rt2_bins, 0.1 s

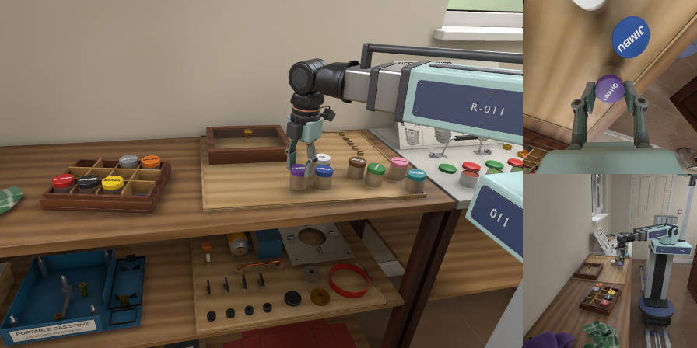R 343 -450 77, 0 0 -100, -52 86 0, 44. Base. Camera 641 278 487, -23 -84 -49, -97 24 4

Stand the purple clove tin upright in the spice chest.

0 134 127 140 128 128 128 163 128 128 128
